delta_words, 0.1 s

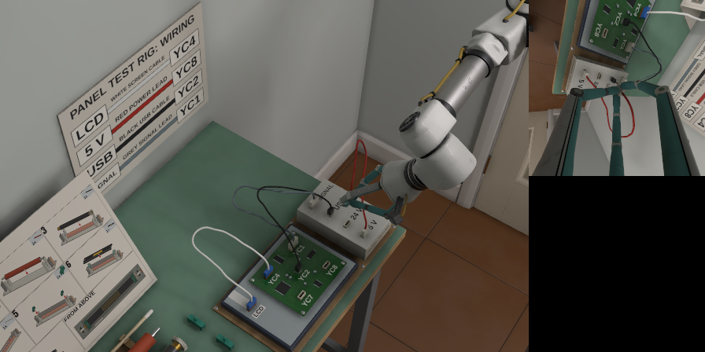R 187 1280 972, -47 82 32, -58 -56 59, 6, tips 0 -1 197, 14 6 199, -11 6 199. Base. Camera 1437, 0 78 63, 100 0 0

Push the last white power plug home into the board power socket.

R left 22 down 19 near 40 tipaway 3 ccw 3 tipright 1 close 3t500502499i476495491m524495491 B500500500
